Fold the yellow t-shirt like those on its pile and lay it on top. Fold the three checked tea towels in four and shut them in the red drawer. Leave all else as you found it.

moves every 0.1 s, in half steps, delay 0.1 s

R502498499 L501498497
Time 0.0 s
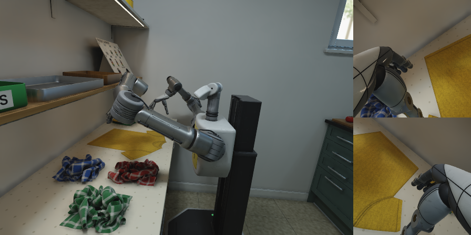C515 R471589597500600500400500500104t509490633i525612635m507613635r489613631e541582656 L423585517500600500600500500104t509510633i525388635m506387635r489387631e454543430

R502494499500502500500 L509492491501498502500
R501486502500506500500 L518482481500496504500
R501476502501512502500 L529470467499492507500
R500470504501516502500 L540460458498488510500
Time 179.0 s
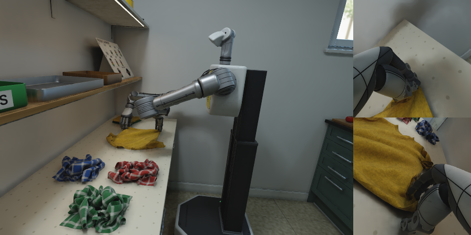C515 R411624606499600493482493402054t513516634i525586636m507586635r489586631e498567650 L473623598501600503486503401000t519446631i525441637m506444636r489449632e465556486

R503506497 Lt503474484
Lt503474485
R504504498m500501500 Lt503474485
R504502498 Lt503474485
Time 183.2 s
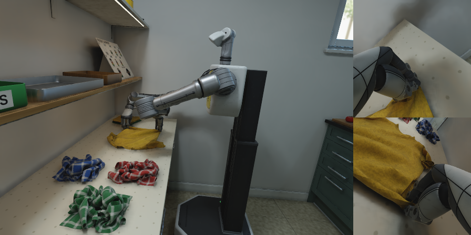C515 R411625605498600492482492402000t517541633i525554635m507557635r489551632e498568649 L473623598501600503486503401000t519446631i525441637m506444636r489449632e465556486

Rt504535482i495480489m499489494 Lt503474484
Rt504535482i495479489m499489494 Lt503474485
Rt504534482m499488494 Lt503474485
R504502498502498499500t504534482 Lt503474485
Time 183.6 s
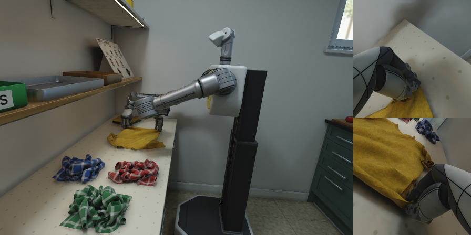C515 R410625606498600492482492402000t517543633i526554635m505555634r489551631e498568649 L473623598501600503486503401000t519446631i525441637m506444636r489449632e465556486

Rt504534483 Lt503474484
Rt504534483 Lt503474484
Rt504534482 Lt503474484
Rt504534482i494478489 Lt503474485
R504494498501502502500t504534482 L501492497501500502500t503474485
R506484499500504504500t504534482i494477489 L501484497t503474485
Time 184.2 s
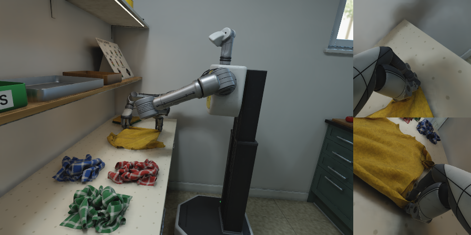C515 R410625606499600493483493402000t518544633i525555635m504554634r489551631e498567649 L473623598501600503486503401000t519446631i525441637m506444636r489449632e465556486

R506472499501504506500t504534482m501489495 L502476499t503474484
R504464500501504511500t504534482 L504470498t503474484
R504462498499504512500t504534482m502490495 L504466498503500501500t503474484
R505462498497504512500t504535481 L504466498504500500500t503474485
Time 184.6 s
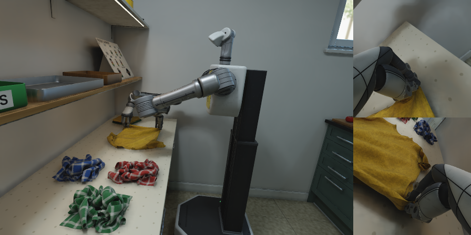C515 R411620606494600493480492402000t517544633i525555636m503552634r489549630e501568653 L473618598500600503486503401000t519446631i525441637m506444636r489449632e464554485

R506462499494504516500t504535482 L503468497506498499500t503474485
R506466499492504517500t504535481i494476488m500490494 L500470496506498499500t503474485
R506468499492504517500t504535481 L503470497506500499500t503474484
R505468498492502517500t504535481 L503470497506500499500t503474484e495486489
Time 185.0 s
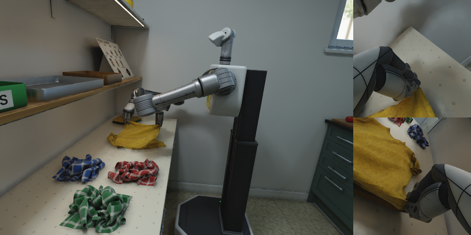C515 R411613606482598490478486403000t518544633i525555636m505552635r489551631e507569658 L473612598500600507487507401000t519446631i525441637m506444636r489449632e464552483

R506470499492502517500t504535482m502490495 L502472495506498499500t503474484e496488491
R506470499492504517500t504535481 L500474496505498498500t503474485
R505472498492504517500t504535481 L503474497505498498500t503474485
R505474498492502517500t504535481 L503474497506498499500t503474484
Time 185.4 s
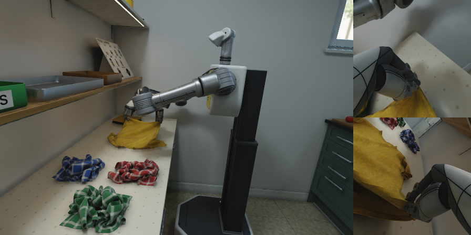C515 R412606606470594485478478405000t518544633i525555636m502551634r489549631e513572662 L473606598501599512488512401000t519446631i525441637m506444636r489449632e463550480

R505480498493502514500t504535481 L502478495506498499500t503474484
R504482498494502511500t504535481 L502482495506500499500t503474484
R503486497495502509500t504535481 L501486497504500500500t503474484
R503490497498502505500t504535481 L502490499t503474485
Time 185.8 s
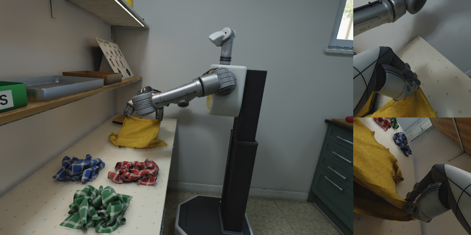C515 R412602606460590481479471407000t518544633i525555636m503551634r489549631e517574663 L473601597501599516489516402000t519446631i525441637m506444636r489449632e463550477

Rt504535481 L502494499502500499500t503474485
R502498499499500503500t504535481 Lt503474484
Rt504535481 Lt503474484
Rt504535481 L503500497t503474484
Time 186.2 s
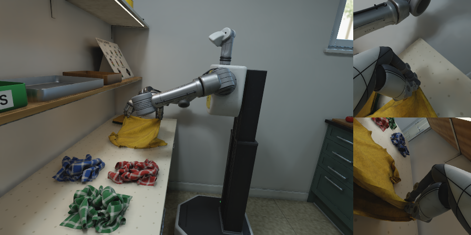C515 R412601606457588481479469407000t518544633i525555636m503551634r489549631e519575664 L473600598502598517489518402000t519446631i525441637m506444636r489449632e463549477

Rt504535481 Lt503474484
Rt504535481 Lt503474485
Rt504535481 Lt503474485
Rt504535481 Lt503474484
Rt504535481 Lt503474484
Rt504535481 Lt503474484
R503498497t504535481 Lt503474484
R502498495t504535481 Lt503474485
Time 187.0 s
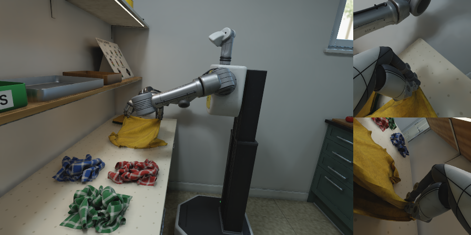C515 R412601606457588480479469407000t518544633i525555636m503551634r489549631e519575664 L473600597502598517489517402000t519446631i525441637m506444636r489449632e463550477

Rt504535481 Lt503474485
Rt504535481 Lt503474484
Rt504535481 Lt503474484
Rt504535481 Lt503474484
R502498499502500499500t504535481 L502498499t503474484
R501500502505500496500t504535481 L503502501498500501500t503474485
R501504502507500492500t504535481 L503506503t503474485
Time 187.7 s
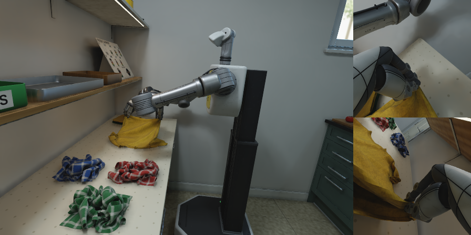C515 R412601605457588481479470407000t518544633i525555636m503551634r489549631e519575664 L473600598502598517489517402000t519446631i525441637m506444636r489449632e463550477

R499508503509502491500t504535481 L502510505498500501500t503474484
R499510503511502491500t504535481 L502512504496500502500t503474484
R500512500513500490500t504535481 L503514503496500500500t503474484
R500514500512500488500t504535481 L505518502496500500500t503474484
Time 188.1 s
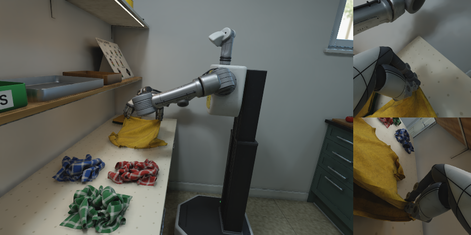C515 R411603607463592487477477405000t518544633i525555636m503551634r489549631e516573663 L473603599501599515489515402000t519446631i525441637m506444636r489449632e463550479

R499516498512500488500t504535481 L504520500t503474485
R498518496512500488500t504535482 L504520500496502502500t503474485
R498518496512502488500t504535482 L502520499496502502500t503474484
R500520496512500488500t504535482 L501522497496500500500t503474484
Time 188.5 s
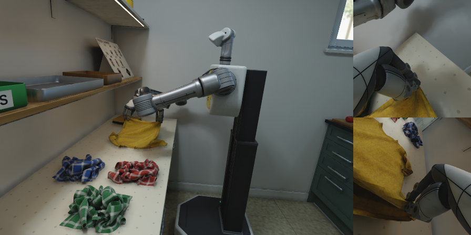C515 R411607607472596495475488404000t518544633i525555636m503551634r489549631e511570662 L474607599501599512488512401000t519446631i525441637m506444636r489449632e464552481

R498520495509498491500t504535481 L505524496496500500500t503474484
R499522489507496490500t504535481 L505524491496502502500t503474484
R500524485507496490500t504535481 L502526486496502502500t503474485
R499526478507496490500t504535481 L502528481496500500500t503474485
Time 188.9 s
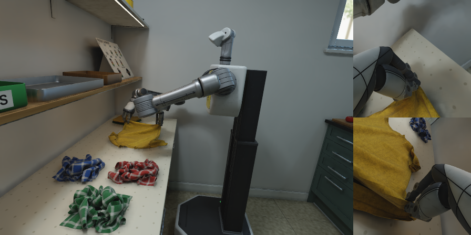C515 R411613607480598501476496403000t518545633i526555636m503551634r489549631e507569658 L474613599501600509487509401000t519446631i525441637m506444636r489449632e464553482

R499528474507494490500t504535481 L503530477496500500500t503474484
R499528474507494490500t504535481 L504530474496502502500t503474484
R499526474505496491500t504535481 L504528476496502502500t503474484
R499520478504498494500t504535481 L502522479t503474485
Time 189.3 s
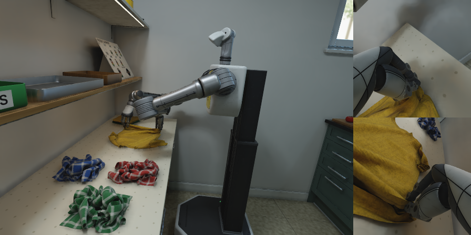C515 R411620602487599505480503402000t518545633i526555636m503551634r489549631e502569653 L474619594501600506487506401000t519446631i525441637m506444636r489449632e465556480

R501514484502498495500t504535481 L501516484496500500500t503474485
R502508490t504535481 L504510489t503474484
R502502495502500499500t504535481 Lt503474484
Rt504535481 Lt503474484
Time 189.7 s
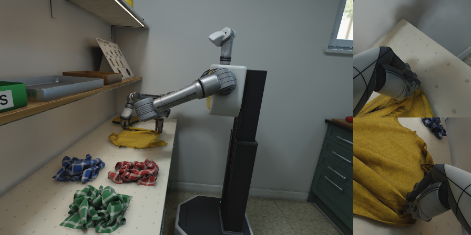C515 R410623599491599507481505402000t518545633i526555636m503551634r489549631e499569649 L474623591500600503486503401000t519446631i525441637m506444636r489449632e466557479

Rt504535481 Lt503474485
Rt504535481 Lt503474485
Rt504535481 L501498497t503474485i494526488
Rt504535481 Lt503474484
Rt504535481 Lt503474484
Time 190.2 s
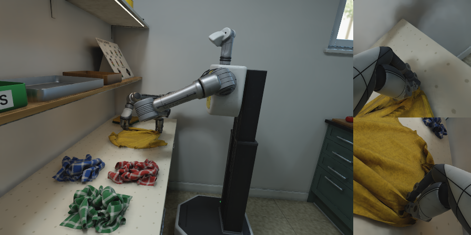C515 R410623599491599507481506402000t518545633i526555636m503551634r489549631e499569649 L474623591500600503486503401000t519446631i526441637m506443636r489449632e466556479

Rt504535481 Lt503474484
Rt504535481 L501498497t503474484i492524488
Rt504535481 Lt503474484
Rt504535481 Lt503474484
Rt504535481 Lt503474484
Rt504534482 Lt503474484
Rt502523489i496485493m503497497r500509502 Lt500486492i495515493m500504496r500493501
Rt498497499i499507500m503514501r499520502 Lt496513502i498496499m501487500r500482501
Rt496475501i501525500m502525501r499532501 Lt494532503i500477500m501477500r500472500
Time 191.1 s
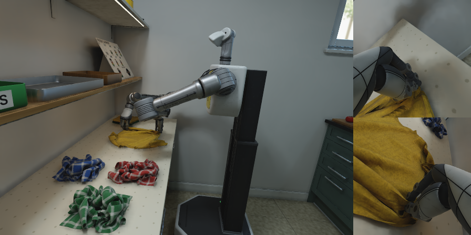C515 R410623599491599507481506402000t518545633i526555636m503552635r489550631e499569649 L474623591500600503486503401000t519446631i527442636m506443635r489447632e466556479

Rt495471501i499524499m502529501r500523500 Lt494535505i499480500r500479500
Ri499522499m501519500r501510499 Lt495528502i499481500m500483500r500490499
Rt499491500i499509500r501506499 Lt498511500i498492499m500492500r500493499
Rt500499500 Lm500496500
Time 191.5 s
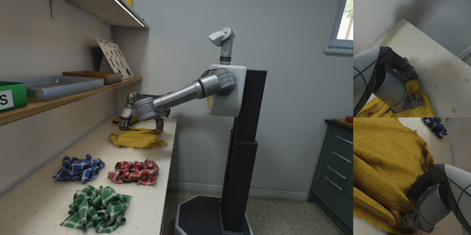C515 R410623599491599507481506402046t513519634i525580635m506582636r488580632e499569649 L474623591501600503486503401043t514479634i526420636m507420635r489421632e466556479

hold
Lr500498500
hold
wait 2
R503482501498500505500 L505484498
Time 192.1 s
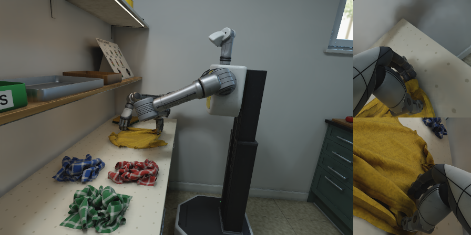C515 R410623599491599507481506402049t513518634i525584636m506583635r489584631e499569649 L474623591501600503486503401050t513483634i525416635m507416635r489416631e466556479

R504466505493500510500 L507466497503498501500
R506452508491502513500i500500499 L508450494503494501500
R506446508490504516500 L509442491500492500500
R504450505491504515500 L504446485500492500500
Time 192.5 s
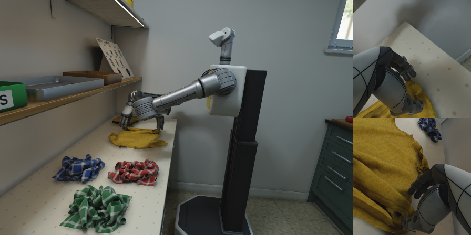C515 R410617600485599503481500402049t513518634i525584636m506583635r489584631e502569653 L475617590500600504488504401050t513483634i525416635m507416635r489416631e465555477

R507462501493504510500 L501456473500494500500
R507468497493504508500 L497464455500494500500
R511472495494504507500 L494466439500494500500
R515476495494504507500 L492470425500494500500
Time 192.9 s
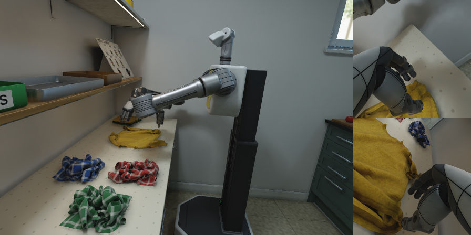C515 R411608600476597498478493403049t513518634i525584635m506583635r489584631e507569658 L475607585500600504494504400050t513482634i525416635m507416635r489416631e464550470

R516476497494504507500 L490472415499494498500
R518482496496504506500 L489478408499494498500
R518484496496504506500 L488482406499494498500
R518484496494504507500 L489488408500494500500
